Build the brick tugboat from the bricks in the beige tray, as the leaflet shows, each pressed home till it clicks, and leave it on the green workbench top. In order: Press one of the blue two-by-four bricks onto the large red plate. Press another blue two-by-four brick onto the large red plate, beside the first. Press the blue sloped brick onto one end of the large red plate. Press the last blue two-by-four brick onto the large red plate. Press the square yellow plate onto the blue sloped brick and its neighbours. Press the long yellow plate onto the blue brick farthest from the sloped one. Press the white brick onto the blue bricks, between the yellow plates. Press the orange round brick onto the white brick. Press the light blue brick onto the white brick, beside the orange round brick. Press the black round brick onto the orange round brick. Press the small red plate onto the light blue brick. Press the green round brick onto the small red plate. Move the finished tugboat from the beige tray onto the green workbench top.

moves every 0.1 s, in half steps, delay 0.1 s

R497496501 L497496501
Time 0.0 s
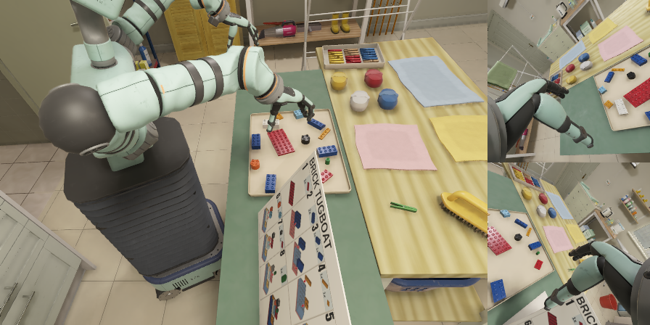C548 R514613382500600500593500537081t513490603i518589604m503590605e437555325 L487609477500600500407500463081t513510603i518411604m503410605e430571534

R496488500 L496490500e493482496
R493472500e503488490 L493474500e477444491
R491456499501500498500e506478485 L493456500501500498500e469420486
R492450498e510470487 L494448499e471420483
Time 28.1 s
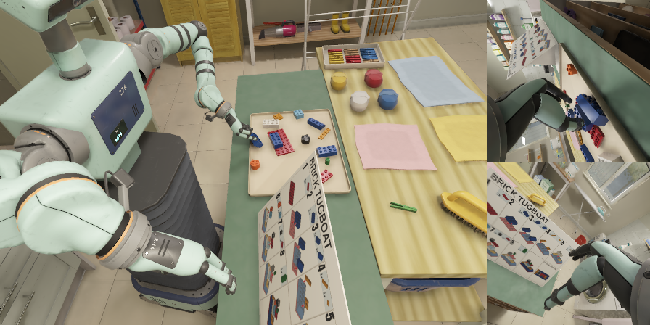C548 R471600288499600500598501478081t513490603i518589604m503590605e376547281 L488673442572567518476499597023t513484605i513434608m505462553e441613523

Lt500502501i500497500
Lt500510501i500490499m500501502
Lt500516500i500483497m500501506
Lt500520499i500481496m500501507
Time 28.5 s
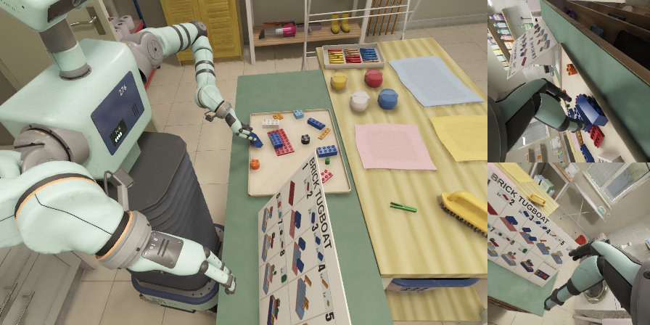C548 R471600288499600500598501478081t513490603i518589604m503590605e376547281 L488673442572567518476499597036t513493606i513425607m505463555e441614523

Lt500516498m500501506
Lt500511498i500493498m500500504
hold
Lt500503499
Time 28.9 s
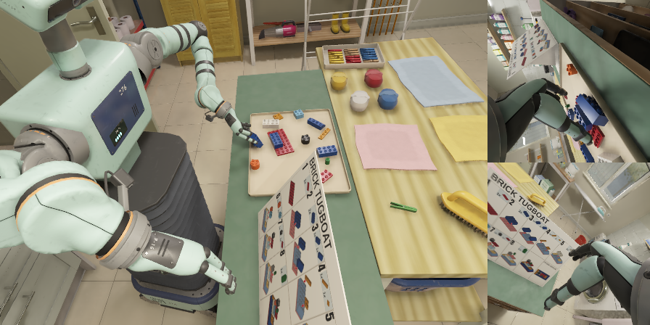C548 R471600288499600500598501478081t513490603i518589604m503590605e376547281 L488673442572567518476499597059t513509604i513411604m505464562e441614523

hold
L502506501500494500500
L505518503500490500500
L507524504500488500500
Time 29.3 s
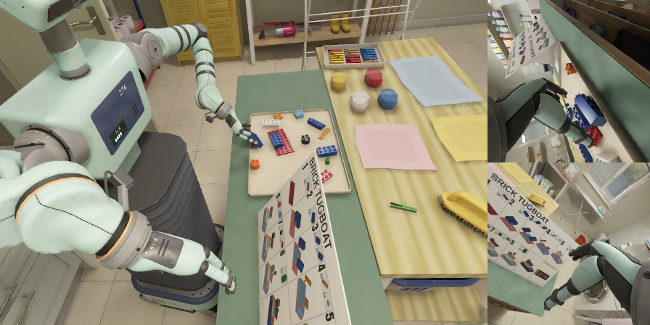C548 R471600288499600500598501478081t513490603i518589604m503590605e376547281 L489675442571567521472499596060t513510603i513411604m505464562e440616522

L505524503500486500500
L503520502500486500500
L503518502500488500500
L502510501
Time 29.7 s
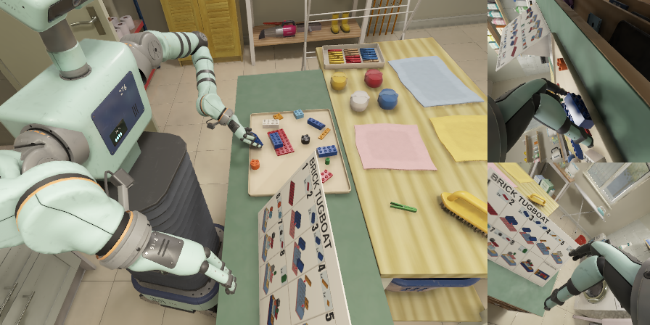C548 R471600288499600500598501478081t513490603i518589604m503590605e376547281 L490681443569567528463499593060t513510603i513411604m505464562e439624520

hold
hold
Lt500494501i500502500
Lt500491501i500504501
Lt500492501i500505501
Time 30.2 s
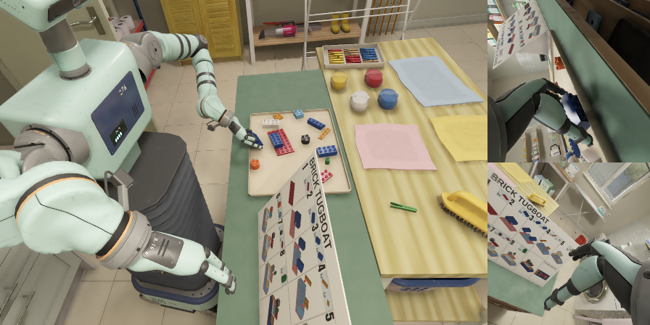C548 R471600288499600500598501478081t513490603i518589604m503590605e376547281 L490681443568567528462499593054t513505604i513414604m505464562e439624520

Lt500494500i500508501
Lt500495500
Lt500495500i500506500
Lt500494500i500505500
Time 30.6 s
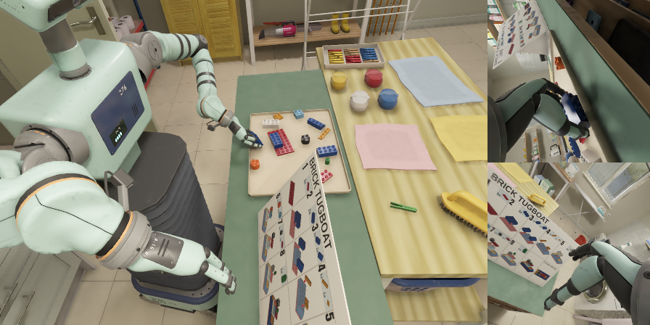C548 R471600288499600500598501478081t513490603i518589604m503590605e376547281 L490681443568567528462499593043t513498604i513422605m505464562e439624520

Lt500494500i500505500
Lt500497500i500503500
Lt500490500i500511500m500500499
Lt501482499i501518500m500500497
Lt501479499i501520500
Lt501478498i501521499m500500497
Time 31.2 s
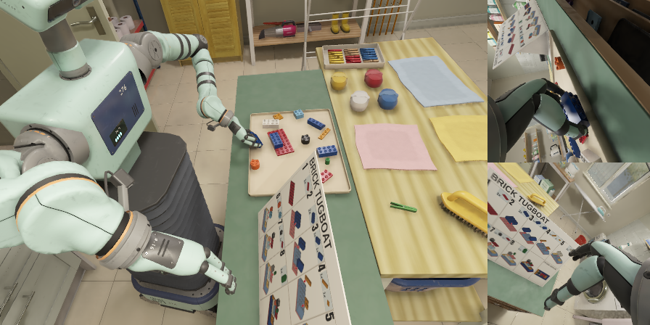C548 R471600288499600500598501478081t513490603i518589604m503590605e376547281 L490681443568567528462499593039t513496604i513425605m505463560e439624520

L498496499m500500497
L500492500
L500488500m500500497
L499484502
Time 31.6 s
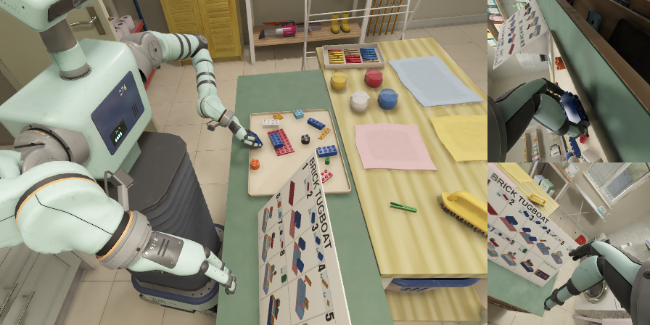C548 R471600288499600500598501478081t513490603i518589604m503590605e376547281 L490680443568567528462499593038t513495604i513425606m505463557e439624520

L497488501
L497494501499500497500m500500498
hold
hold
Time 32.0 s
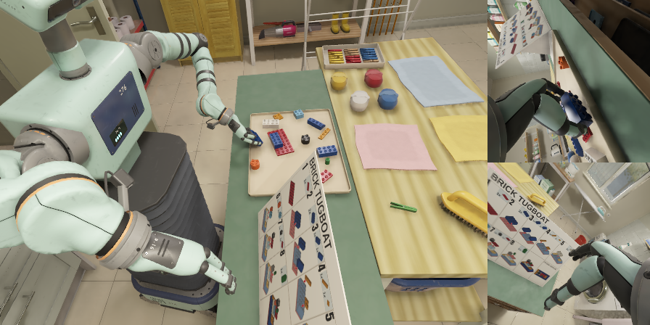C548 R471600288499600500598501478081t513490603i518589604m503590605e376547281 L490679443569567528462500593038t513495604i513425606m505463554e439623520

L504490493496500511500m500499499
L510482483491500523500t500481499i501519499
L519484472486500536500t500482499i501518499
L524492463481500547500t500483499i501517499
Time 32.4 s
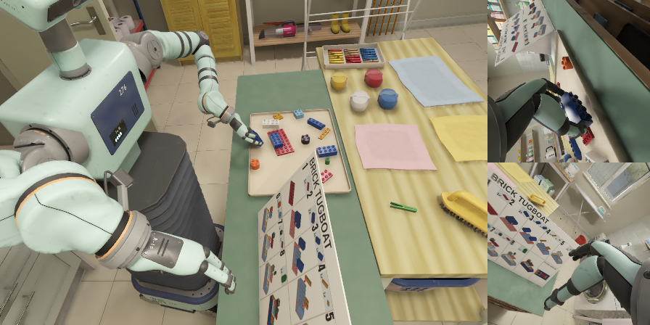C548 R471600288499600500598501478081t513490603i518589604m503590605e376547281 L492677440560576525462500593039t513495605i512425605m505463553e445619519

L527494458480500553500
L527496458479500555500i502516500
L527496458476500556500t501483499
L527496458476500556500t501484499i501515500
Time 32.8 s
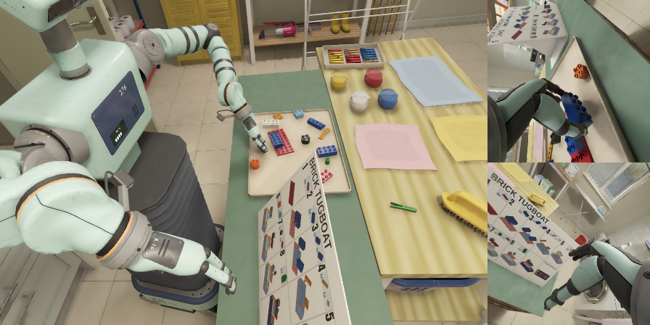C548 R472600288499600500598501478081t513490603i518589604m503590605e376547281 L497678430525596512462499593039t512495605i513425606m505462553e459612513

L527498458477500554500
L529498459477498554500
L529500459479498555500
L527500458477500554500
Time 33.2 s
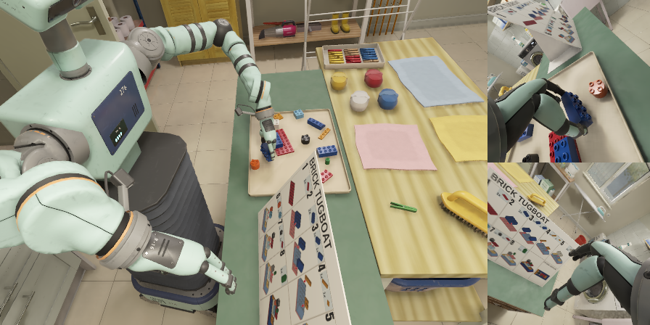C548 R471600288499600500598501478081t513490603i518589604m503590605e376547281 L503678421485599495462499592039t512495604i513425606m505462553e470610503

L525500457476500556500
L525502457477498554500
L522504462479498548500
L518508469483500541500
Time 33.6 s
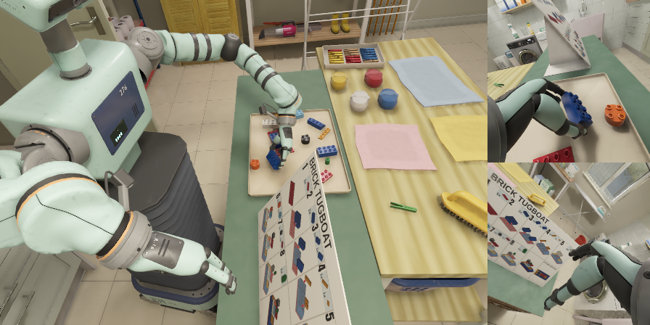C548 R472600288499600500598501478081t513490603i518589604m503590605e376547281 L508679410447582479462499593039t512495604i513425606m505462553e476621488

L511514481487500530500e505546440
L504516493492498518500e497540459
L500514500497498510500e495526476
L499510502e496516486
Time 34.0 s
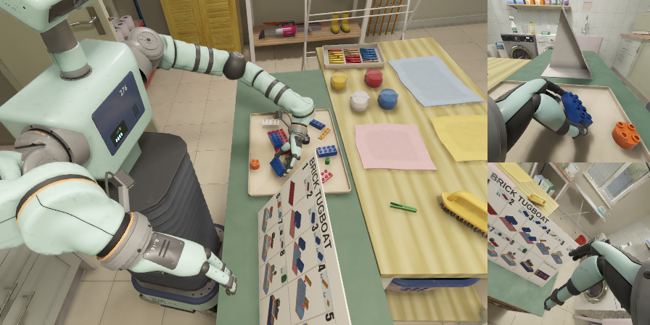C548 R472600288499600500598501478081t513490603i518589604m503590605e376547281 L510681406431567472462500593039t512495604i513425606m505462553e476629479

L501508503e496512491
L502504504e497510489
L502504504e497510489
L502504504e497508489
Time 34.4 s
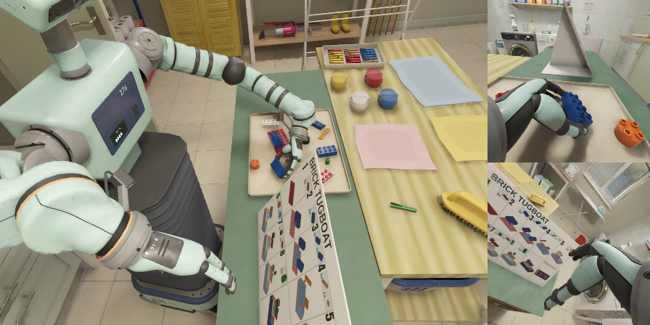C548 R471600288499600500598501478081t513490603i518589604m503590605e376547281 L511683407431567472462499593039t513495604i513424606m505462553e475631477

L502504504e497508489
L501504503e499508490
hold
hold
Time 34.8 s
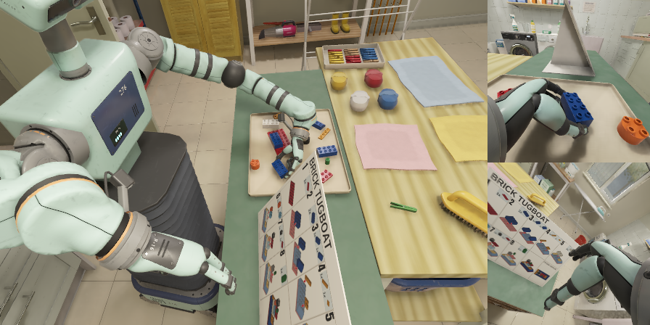C548 R471600288499600500598501478081t513490603i518589604m503590605e376547281 L511685407431567472462500593039t513495604i513424606m505462553e475633475

hold
Lt500492500i500508500
Lt500499500i500500501
Lt500501500i500499500e497508493
